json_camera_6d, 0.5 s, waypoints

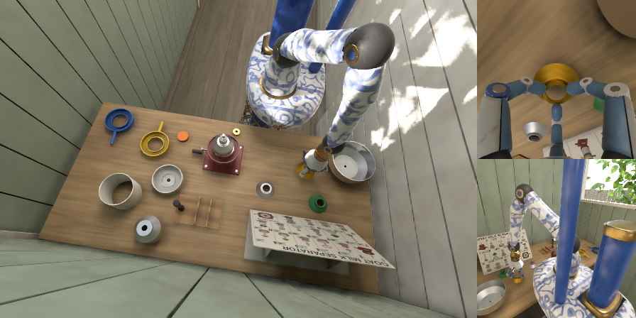R 307 44 970, -7 39 92, 24 90 -36, 36, tips 0 -27 132, 23 13 132, -22 13 132. Base. Camera 942, 6 -39 -92
{"arm": {"position": [0.307, 0.044, 0.970], "rotation": [0.967, -0.201, 0.154, 0.245, 0.900, -0.362], "gripper": 0.036, "thumb": [0.000, -0.027, 0.132], "index": [0.023, 0.013, 0.132], "middle": [-0.022, 0.013, 0.132]}, "base": [0.000, 0.000, 0.000]}

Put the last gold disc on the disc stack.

{"arm": {"position": [0.289, 0.000, 0.857], "rotation": [0.967, -0.203, 0.152, 0.245, 0.901, -0.357], "gripper": 0.021, "thumb": [0.000, -0.020, 0.130], "index": [0.013, 0.008, 0.127], "middle": [-0.013, 0.007, 0.127]}, "base": [0.000, 0.000, 0.000]}
